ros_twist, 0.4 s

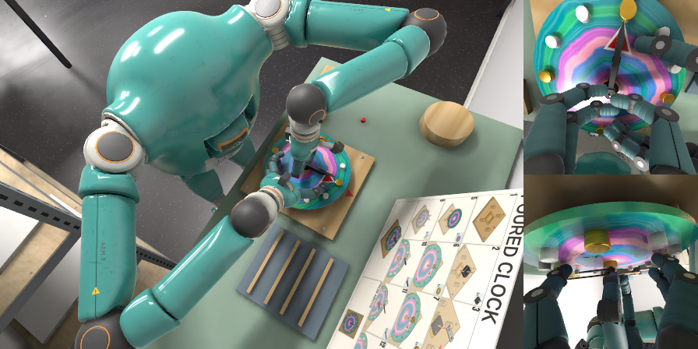R 335 37 909, -13 79 -60, -99 -12 6, 112, tips 0 -65 146, 12 65 147, -12 64 146. L 327 60 910, 1 0 -100, 31 -95 0, 0, tips 0 8 130, 12 -11 133, -12 5 126. Base. Camera 531 -219 1594, -35 25 -90, 74 67 -10

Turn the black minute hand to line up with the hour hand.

right_twist: {linear: {x: 0.000, y: 0.000, z: 0.000}, angular: {x: 0.00, y: 0.00, z: 0.00}}
right_gripper: {position: 0.111}
right_thumb: {thumb_x: 0.000, thumb_y: 0.000, thumb_z: 0.000}
right_index: {index_x: 0.000, index_y: 0.000, index_z: 0.000}
right_middle: {middle_x: 0.000, middle_y: 0.000, middle_z: 0.000}
left_twist: {linear: {x: 0.000, y: 0.000, z: -0.012}, angular: {x: 0.00, y: 0.01, z: 0.02}}
left_gripper: {position: 0.000}
left_thumb: {thumb_x: 0.000, thumb_y: 0.000, thumb_z: 0.000}
left_index: {index_x: 0.000, index_y: 0.000, index_z: 0.000}
left_middle: {middle_x: 0.000, middle_y: 0.000, middle_z: 0.000}
cmd_vel: {linear: {x: 0.000, y: 0.000}, angular: {z: 0.000}}
